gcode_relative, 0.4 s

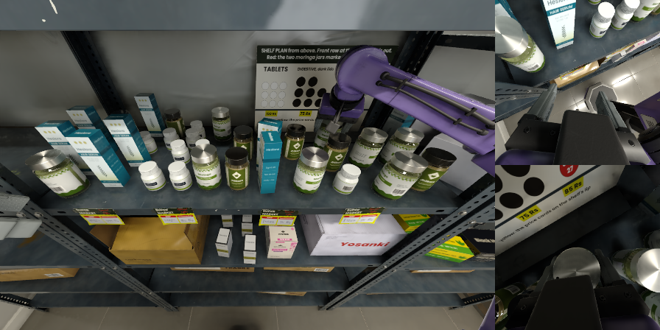R 604 -256 1306, 47 -18 -86, -34 -94 0, 65. L 300 395 1301, 44 -31 -84, -57 -82 0, 77. Base. Head 0 40. Camera 135 0 1552, 77 0 -64, 0 -100 0

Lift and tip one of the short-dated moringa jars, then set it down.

T1 G91 G1 X0.1 Y1.6 Z5.2 A1.2 B-2.2 C1.1 S58.7
T2 G91 G1 X0.0 Y0.0 Z0.0 A0.1 B0.1 C-0.1 S76.5
